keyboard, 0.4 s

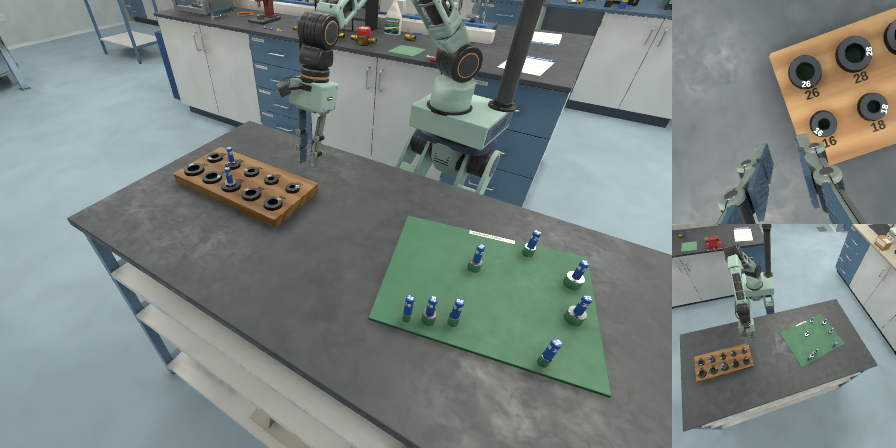R -72 466 798, -12 98 -14, -79 -1 61, 27. Base. Camera 617, 0 65 76, 100 1 0

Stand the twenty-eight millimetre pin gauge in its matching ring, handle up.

> d78 f5 s51 z3
